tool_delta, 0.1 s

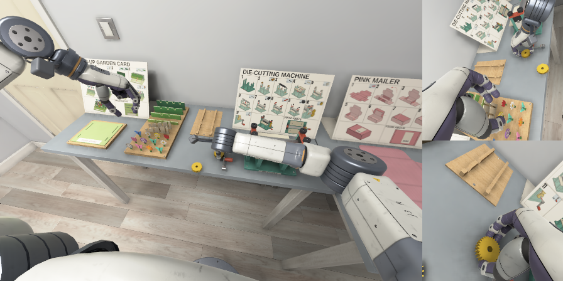R 36 522 422, 0 100 2, 11 -2 99, 36, tips 15 18 124, 24 69 125, 6 69 125, -10 40 62, -21 40 55. L -268 270 389, 0 100 0, -86 0 -51, 31, tips 15 -24 125, 24 -70 126, 7 -69 125, -10 -40 66, -21 -39 59. Base. Camera 542, 0 72 69, 100 0 0

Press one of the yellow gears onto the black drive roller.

R500502455500500500485t502523495i499488497m500489496r500500497l500500498 L500500500500500500501t500500500i500500500m500500500l500500500 B500500500
